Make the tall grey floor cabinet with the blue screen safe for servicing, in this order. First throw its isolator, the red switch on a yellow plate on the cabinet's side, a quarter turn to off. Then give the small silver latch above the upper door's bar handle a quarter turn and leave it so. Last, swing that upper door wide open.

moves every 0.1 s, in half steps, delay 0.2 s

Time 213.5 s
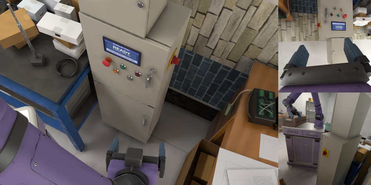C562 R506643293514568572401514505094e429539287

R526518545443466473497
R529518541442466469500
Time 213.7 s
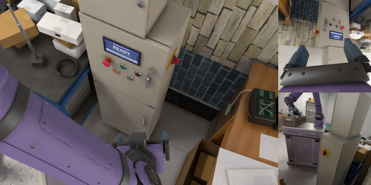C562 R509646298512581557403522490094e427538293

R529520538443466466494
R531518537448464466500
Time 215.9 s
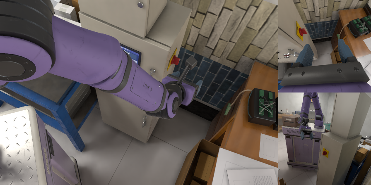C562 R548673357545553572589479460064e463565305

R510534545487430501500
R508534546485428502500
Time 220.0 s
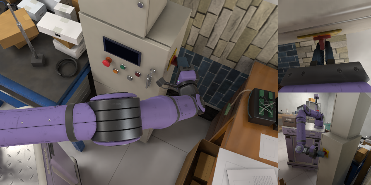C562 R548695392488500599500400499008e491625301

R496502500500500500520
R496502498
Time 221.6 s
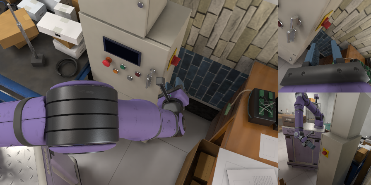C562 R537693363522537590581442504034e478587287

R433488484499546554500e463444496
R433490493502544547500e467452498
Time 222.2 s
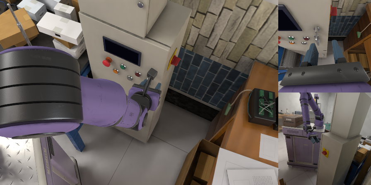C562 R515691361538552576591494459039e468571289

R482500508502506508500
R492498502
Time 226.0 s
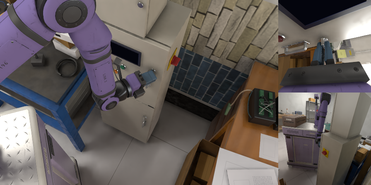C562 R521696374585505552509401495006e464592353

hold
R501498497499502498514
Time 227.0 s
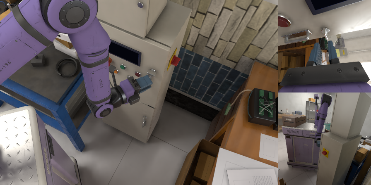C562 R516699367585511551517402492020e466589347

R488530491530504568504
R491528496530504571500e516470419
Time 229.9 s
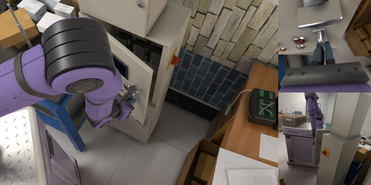C562 R499719356559561553567500426008e476587313

R452496470500520500500
R465496479500516500500
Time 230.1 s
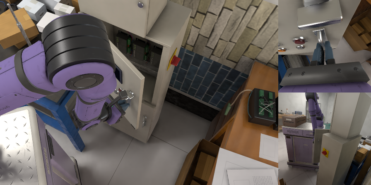C562 R493719351564561547559500419008e476587315

R475496485500510500500
R485496490500506500500
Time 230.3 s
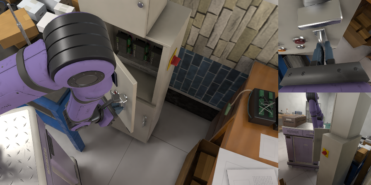C562 R489720349566561543554500416008e477588317

hold
hold
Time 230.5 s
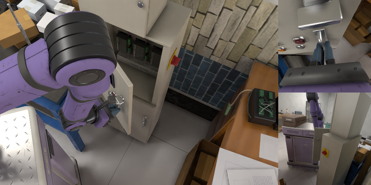C562 R487720348567561541552500414008e477588317

hold
R499496498500500500515
hold
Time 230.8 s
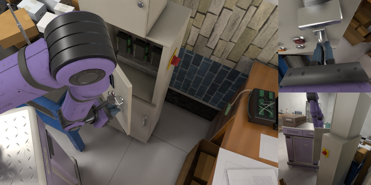C562 R487720348567562541552500414008e477588318

hold
hold
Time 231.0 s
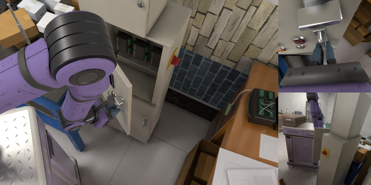C562 R487719348567562541552500415023e476588317

R493498495500498500500
R485498490500492500500
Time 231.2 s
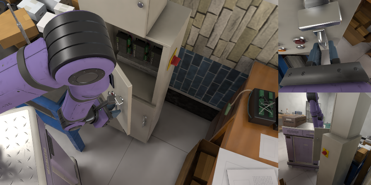C562 R487719348567562541552500414023e476588317

R480498482501480497500
R478498471501470497500
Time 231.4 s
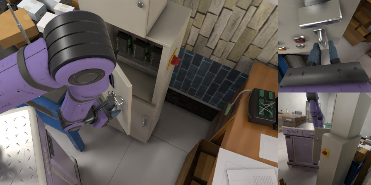C562 R486719347566562543554500416023e477588317

R486494460503460498500
R501486451503448498500e501480409
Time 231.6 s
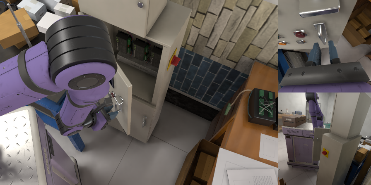C562 R483719344560561552566499425023e478589313

R518476448502440496500
R533466453502440496500
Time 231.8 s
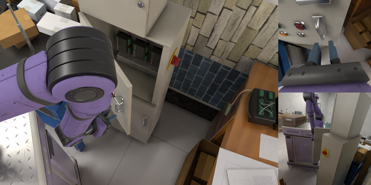C562 R483718340552560561576499435023e478587304

R545458462502438496497
R556450470502438496500
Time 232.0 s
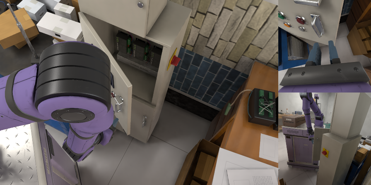C562 R486715335538559572589498454023e476582295

R561444481502440496496
R562438492502440496500
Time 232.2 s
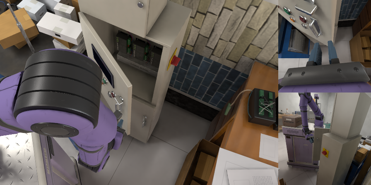C562 R492710332521558579597497476020e472578289

R559434503501440497494
R554434513501440497500
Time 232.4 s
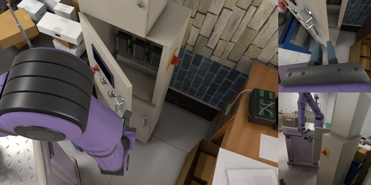C562 R499703331504557582600496498016e470575290

R548432523501438495500
R540432532502440496500
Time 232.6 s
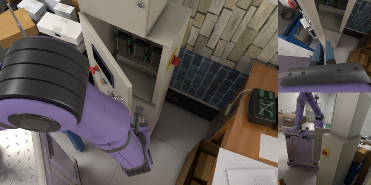C562 R506696332486557581598495521009e469573294

R529432541502440496490
R515438547502440496500
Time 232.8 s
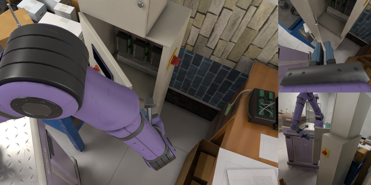C562 R510689335469557576590493542009e469573299

R500440551502438496500
R482446552502438496500
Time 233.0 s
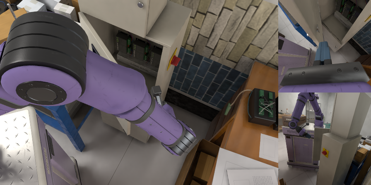C562 R512682340454558567579492561000e469573304

R470456543503446498500e490496538
R463468531502456499500e488492528
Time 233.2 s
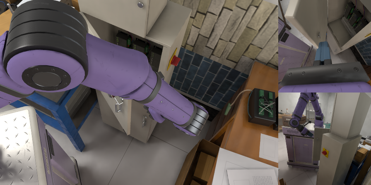C562 R511676346440558555562490578000e468573310

R462476518502466499500
R467484507502476499500
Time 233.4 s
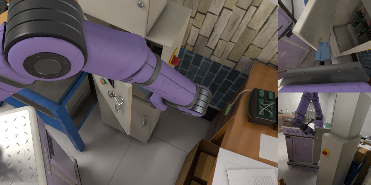C562 R507673350432559544547489587000e467572313

R479490500502486499500
hold
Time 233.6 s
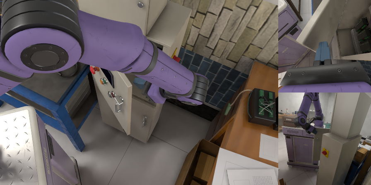C562 R503671351428559538539489592000e465571315

hold
hold
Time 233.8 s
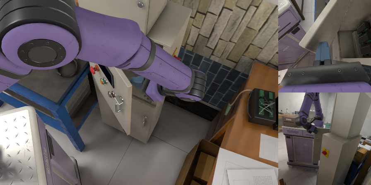C562 R502670351427559536536489592000e465570315

R492498493
R484498488
R476496482500502500500
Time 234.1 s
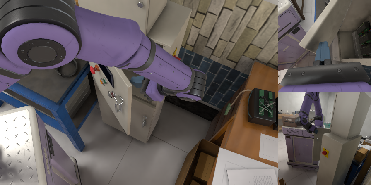C562 R502671351427559536537489592000e465570315

R465498476500504500500
R455498471500504500500
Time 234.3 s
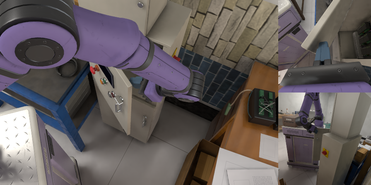C562 R500671350427559536537488592000e464568314

R446496467500504500500
R435496464500506500500e473466477
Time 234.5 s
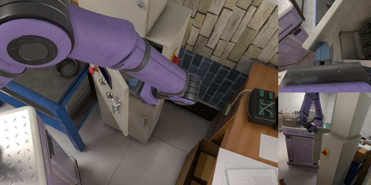C562 R496671347428559537538489592000e461566313

R429496465500506500500e469464474
R423496466500506500500
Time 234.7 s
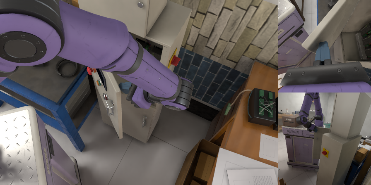C562 R490670344429559539540489591000e458562311

R420498470500506500500
R419498476500506500500
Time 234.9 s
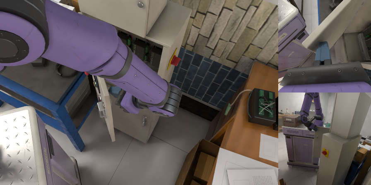C562 R482670340430559541542488590000e454557309

R417496481500506500500
R418496485500506500500e464470486
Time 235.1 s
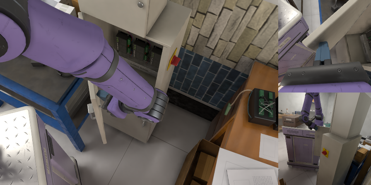C562 R473671337431559542545488589000e450554307

R421498491500504500500e467474487
R427498494500504500500
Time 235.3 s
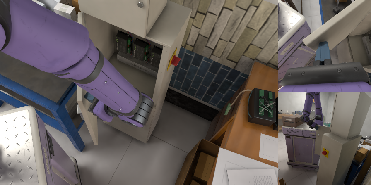C562 R464670336432559544547488588000e446550306

R432496498500504500500
R440496500500504500500
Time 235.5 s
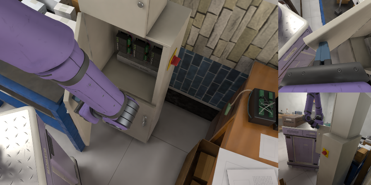C562 R456671335433559545548488587000e443548305

R445498502500504500500
R454498504500504500500
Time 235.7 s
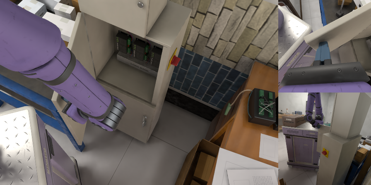C562 R449670335434559546550488586000e440546305

R459498505
R467498503500502500500
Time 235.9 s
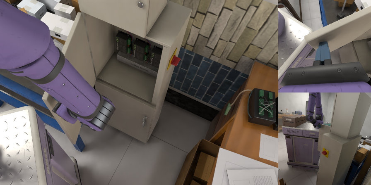C562 R443671336435559548551488585000e438544306

R473498502
R479496500500502500500
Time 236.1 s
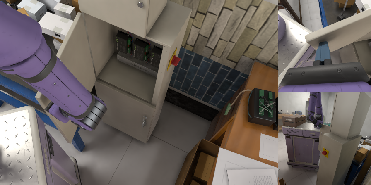C562 R439671336435559548552488585000e436544306

R485498502
R491498501
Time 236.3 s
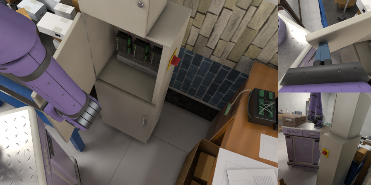C562 R437670337435559548553488584000e435543306

hold
hold
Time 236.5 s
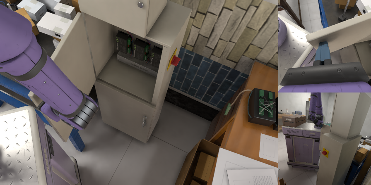C562 R435670337436559549553489584000e435543306

hold
R509496495
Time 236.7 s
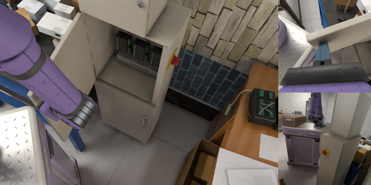C562 R435670337436559549553489584000e435543306

R520494491500500500514
R536488486500500500512e506502487
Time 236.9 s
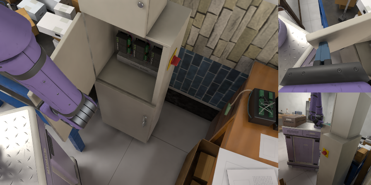C562 R436670337436559549553489584000e435543306

R552482482501500502540
R571472475500500500540
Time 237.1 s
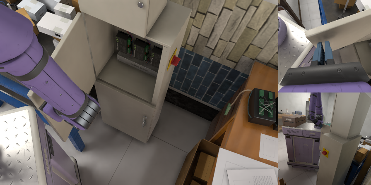C562 R440669336435559549553489584012e435543305

R579464473500500500540
R578460471500500500540
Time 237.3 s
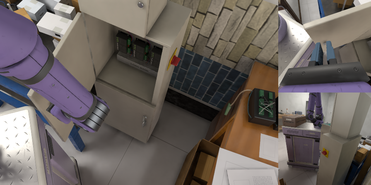C562 R447666333435559549553489584035e436543304

R567464475500500500540
R547472482500500500520
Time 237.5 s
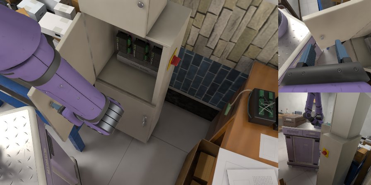C562 R456662330435559549553489584074e436543303

R531482489
R513490495
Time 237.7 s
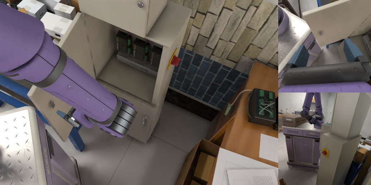C562 R462659328435559549553489584094e436543302

hold
hold
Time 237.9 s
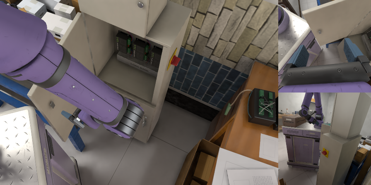C562 R464658328435559548553489584094e437544302

hold
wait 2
R496500498
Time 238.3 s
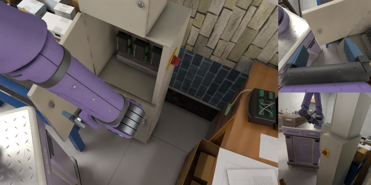C562 R464658328435559549553489584094e437544302

hold
hold
hold
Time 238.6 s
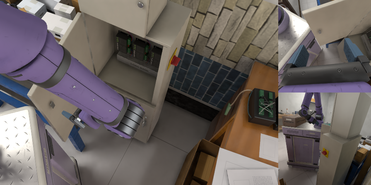C562 R464658328435559549553489584094e437544302

hold
hold
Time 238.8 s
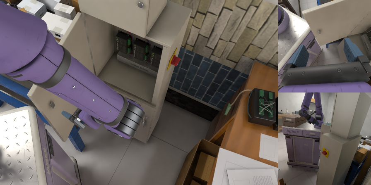C562 R464658328435559549553489584094e437544302

hold
hold
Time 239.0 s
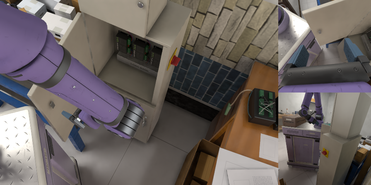C562 R464658328435559549553489584094e437544302

hold
hold
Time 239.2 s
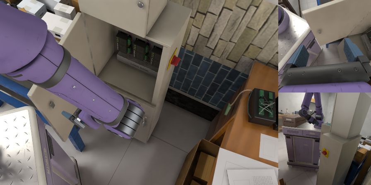C562 R464658328435559549553489584094e437544302

hold
hold
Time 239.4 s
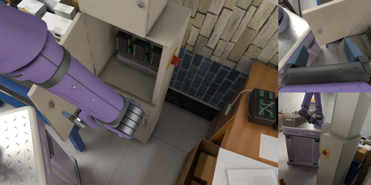C562 R464658328435559549553489584094e437544302

done
